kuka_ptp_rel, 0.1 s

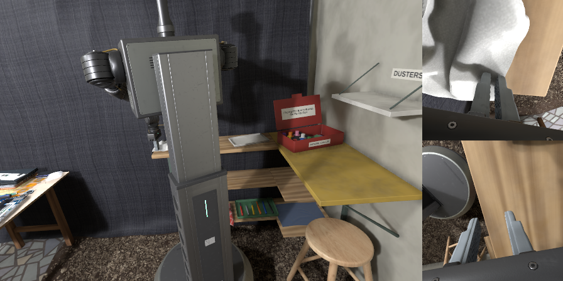R joints 92 20 -117 124 -67 -13 126, 392 -154 161, 0 0 -100, 91 -42 0, 34. L joints 77 -4 -127 63 -53 3 40, 529 47 14, 0 0 -100, -84 54 0, 8. Torso joints 838. Base. Camera -852 238 548, 86 -36 -36, -42 -90 -8

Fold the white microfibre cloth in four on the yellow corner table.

L: PTP_REL {A1 -0.13, A2 -0.45, A3 0.28, A4 0.29, A5 -0.30, A6 -0.43, A7 0.59}
L: GRIP(9.0)
